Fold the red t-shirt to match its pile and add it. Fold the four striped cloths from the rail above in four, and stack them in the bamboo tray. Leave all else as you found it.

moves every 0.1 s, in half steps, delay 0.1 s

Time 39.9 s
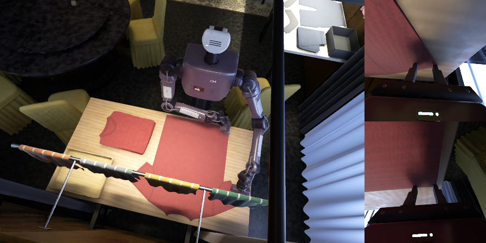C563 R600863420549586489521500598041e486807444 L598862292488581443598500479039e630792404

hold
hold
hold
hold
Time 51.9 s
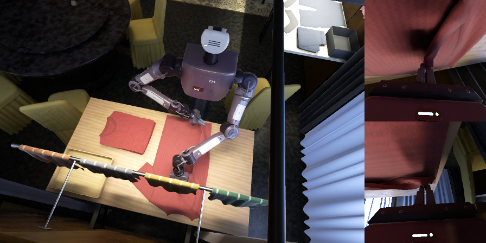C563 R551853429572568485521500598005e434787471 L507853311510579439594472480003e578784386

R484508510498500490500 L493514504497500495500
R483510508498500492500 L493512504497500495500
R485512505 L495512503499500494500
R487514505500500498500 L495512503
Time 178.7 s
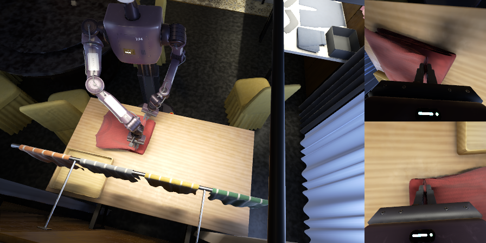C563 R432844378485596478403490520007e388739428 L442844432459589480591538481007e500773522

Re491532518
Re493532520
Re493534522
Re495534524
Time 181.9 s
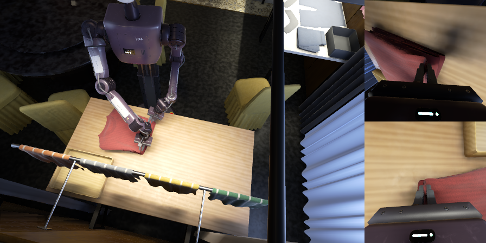C563 R440850376477592470404482520007e395755441 L451850430453586483588544482007e497774519

R508492502 L508492502
L506496502
R502498502
L500500500
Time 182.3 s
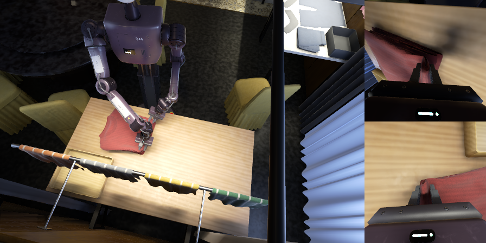C563 R441849376477593470404482520025e396755441 L453849430453587483588544482024e498774519

R500498502 L500498500
R506498500498500496500 L506498500500500498500
R516498499496500492500 L514498500500500496500
R518498499496500492500 L520498497498500496500
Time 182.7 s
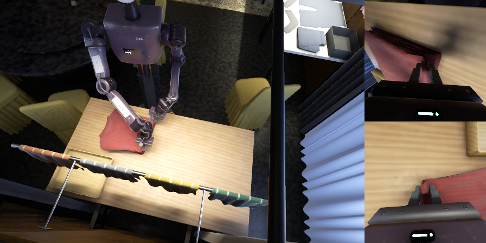C563 R443849376479593469403485520025e396755441 L454849430454587483588543482024e498774519

R520498499496500490500 L520500497498500496500
R522496499494500490500 L520500497500500496500
R518498497494500490500 L520498497500500496500
R512492500496500490500 L514490500498500494500
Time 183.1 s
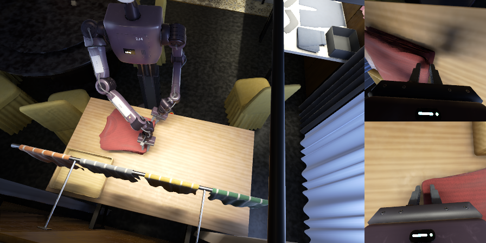C563 R448849375485593465403492521025e395755441 L459849429457588483590540481024e500774519

R506480502494500490503 L506480502496500494503
R504474504494500492500 L502474504496500496500
R502472504494500492500 L502472504496498496504
R502472504496500492500 L504474504496498494500
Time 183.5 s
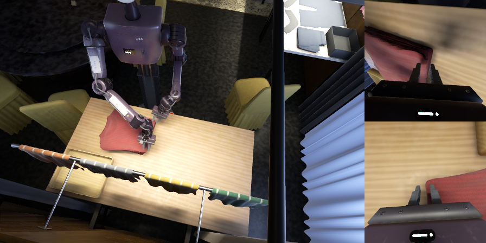C563 R450845375491592461402500521026e390756441 L460844429460589480591537480028e501773521

R502474504496500492500 L504474504498500494500
R504474504494500492500 L504474504498500496500
R504474504494500492503 L504474504496498496500
R504472502496500492500 L504474504496498494500
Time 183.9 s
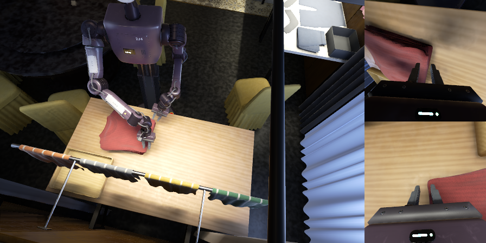C563 R451839375497590458402506521031e383757441 L462839429463590478592533481028e502772523

R502472502496500492500 L502474504496500494503
R502482504496500494500 L500482504
L500492502
R500498502
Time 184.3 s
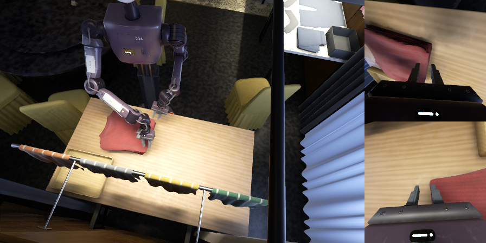C563 R451835376501589455403512521031e379757441 L462834430466591476593529480031e503771526

hold
hold
hold
hold
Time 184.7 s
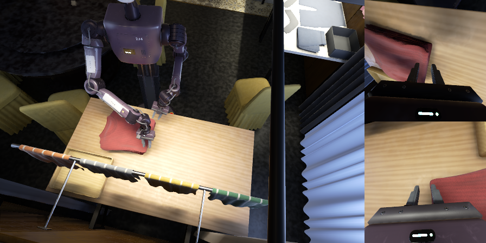C563 R451835376501589455403512521031e379757441 L463834430466591476593530480031e503771526

hold
L498502502
hold
L500500502
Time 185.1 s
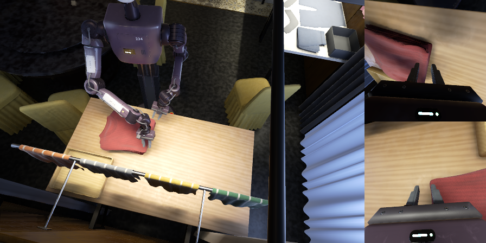C563 R451834376501589455403512521031e379757441 L462835430466591476593530480031e503771526

hold
hold
R486482502500506490500 L502482496494508488500
R476464505499514482503 L504464492489514478503
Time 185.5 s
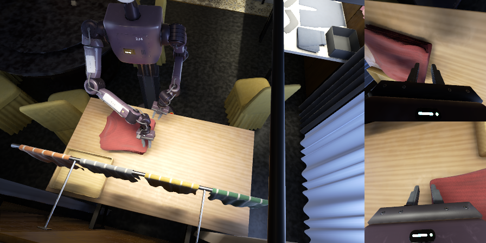C563 R451834376502589455403513521031e379757441 L463834430467591475594528479031e503771526

R470458505499516480500 L502458492489518474500
R472458505499516480505 L502460490489518474504
R472458503499516480500 L504458488489518476500
R472460503499514482505 L506458488489518476500
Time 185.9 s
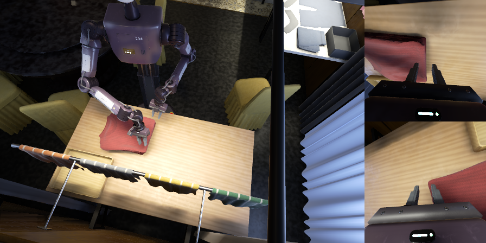C563 R445825376510588454410528533036e368759445 L464825427481594471593508465035e517770521

R472458503499516482500 L506460490487518476500
R472458503501516480500 L506460490487518474504
R472460503499516480500 L504458490489518474500
R472460503499516480504 L504458490489518476500
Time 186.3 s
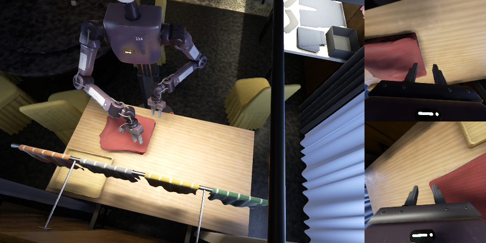C563 R439816376518586452419541543037e359760451 L465816424495593464587486452039e534768506

R472458505499514480500 L502458490489518476500
R472456503499514480500 L502456488489518474503
R472456499493516482500 L501456476485518476500
R474454493487516482500 L497454462481518479500
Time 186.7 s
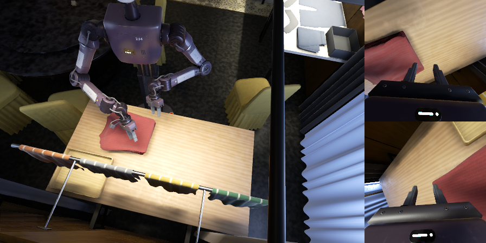C563 R433806377525582448432553551041e352761457 L466806421507589455575466443042e540765490

R474452491485514480500 L497452458479518479500
R472452493485514480504 L495452458479518481500
R472450493485516480500 L495452458479518481500
R472450493485516480505 L495452458479518479504
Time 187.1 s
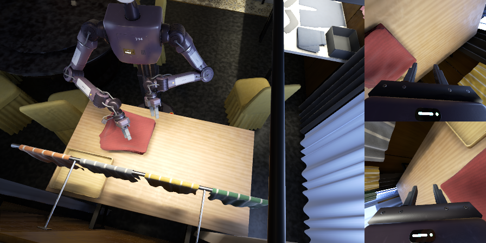C563 R427796375529572437447567552041e343759463 L465796411513579440559446441042e542762474

R472450493485514480500 L495452458479518479500
R472450493485514480500 L493450458479518479505
R472450493485514480500 L495450460481518479500
R472452493485516480500 L495452460481518481506
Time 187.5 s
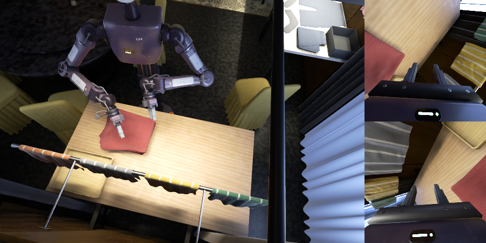C563 R420785373531560426464580549046e335756470 L464785401515566426540428444044e541756460

R472452493485516482500 L495452460479518481500
R474448493483514483503 L493448456477518481500
R478446489482514487500 L490446450475518485500
R483446485478516491500 L486444446476518491500
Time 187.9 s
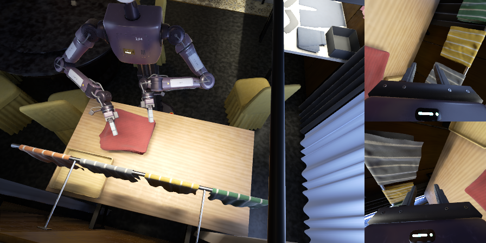C563 R414773370530546416481589542046e330753475 L462774391513550415521414453048e540748449

R485446484478516493500 L484444445476516493500
R487444484478514495500 L484444447474516495500
R488448486478512495500 L486448452476516495500e470382431
R486452488480512495500 L487450456480514495500e458376439
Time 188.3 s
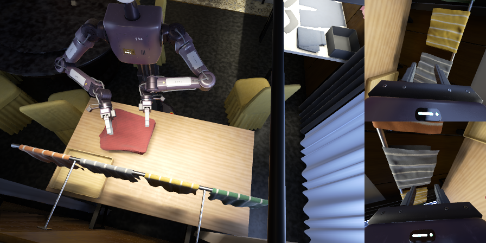C563 R411762366522530407490595528049e330753476 L458762378503532405511406469048e538728433

R488454490482512495500 L487454458480514495503e436354448
R488454490482512495500 L487454458480512495500e417338461
R488456490482512497500 L489452458480512497500e399332479
R486448488480514495500 L489448456478514495500e374328506
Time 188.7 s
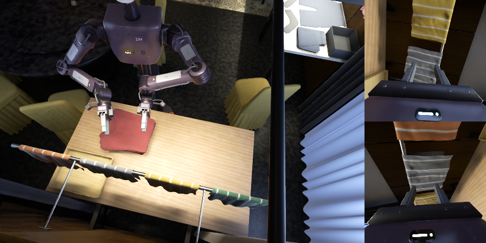C563 R407752363514516402496599515049e332755474 L455752368493516402504401483048e525697422

R486448490478514495500 L490446452478514493503e365352529
R492464496486508496500 L495460468486508496500e407412527
L500484492
R504496502498502500500 L504498504500500500500
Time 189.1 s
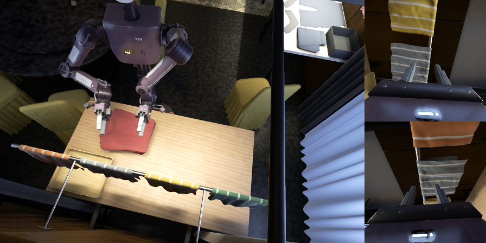C563 R404743361507504400500600504049e336758471 L453743360486503401500400497051e501668426

hold
hold
hold
hold
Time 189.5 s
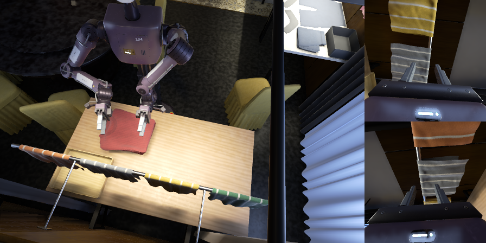C563 R405743361506503400500600503049e337758471 L454743360486503401500400497051e501667426

hold
hold
R504500504
L504498504
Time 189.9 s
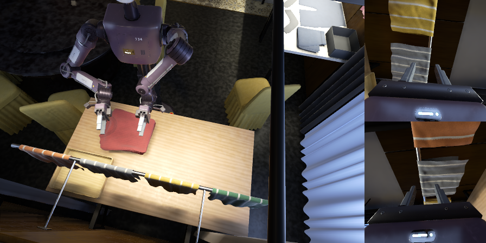C563 R405743361506503400500600503049e337758471 L453743360486503401500400497051e501667426

R504498504
hold
hold
hold
